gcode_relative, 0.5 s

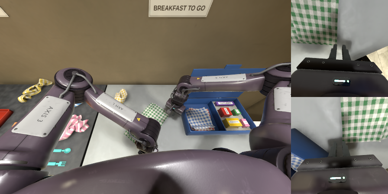R 409 -239 42, 0 0 -100, 72 69 0, 16. L 207 -27 42, 0 0 -100, -72 -69 0, 16. Base. Head -8 54. Camera 128 -12 668, 58 -8 -81, -14 -99 0

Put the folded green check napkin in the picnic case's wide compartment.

T1 G91 G1 X6.4 Y6.6 Z28.4
T2 G91 G1 X6.6 Y6.1 Z28.1
